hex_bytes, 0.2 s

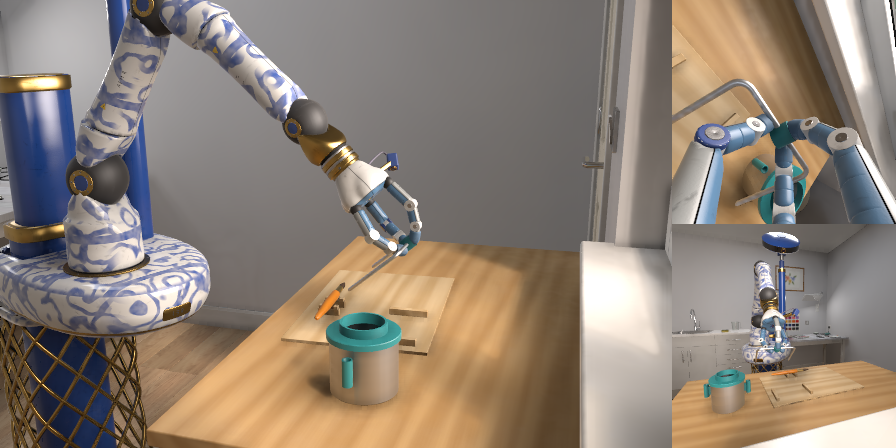R 107 312 1066, 64 73 -25, 6 -37 -93, 17, tips 0 -19 147, 8 5 145, -18 10 147. Base. Camera 496, -1 26 97, 100 2 0

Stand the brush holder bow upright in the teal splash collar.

7DD96B70A65DA4180FFC78007DA80A8008008007E17F180E800800800
